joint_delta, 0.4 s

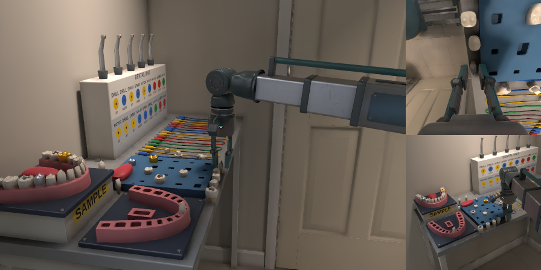R joints 18 94 89 97 0 -93 -105, 664 -200 888, 0 0 -100, 100 -5 0, 21. Torso joints 584. Base. Camera 538 674 1241, 19 -94 -30, -98 -20 -1

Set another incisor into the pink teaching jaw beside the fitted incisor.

R500506500500500494500489
